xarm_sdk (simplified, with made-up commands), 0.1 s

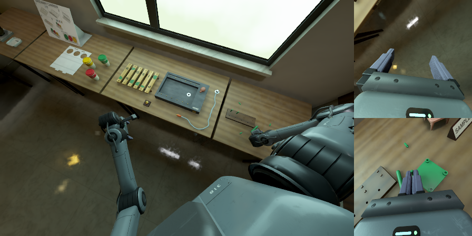R 0 -657 43, -9 -75 -66, -99 14 -2, 6. L 520 116 201, 0 -2 -100, -96 28 -1, 94. Base. Camera 204 -31 915, 28 -20 -94, -57 -82 0
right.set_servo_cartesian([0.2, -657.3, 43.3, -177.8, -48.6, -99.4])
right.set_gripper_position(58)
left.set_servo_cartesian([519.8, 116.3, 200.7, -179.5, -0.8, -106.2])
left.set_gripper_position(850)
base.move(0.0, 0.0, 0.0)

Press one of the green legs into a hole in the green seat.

right.set_servo_cartesian([0.8, -658.3, 40.2, -178.2, -49.0, -99.2])
right.set_gripper_position(3)
left.set_servo_cartesian([519.8, 116.3, 200.6, -179.5, -0.8, -106.2])
base.move(-0.1, -0.1, 0.0)
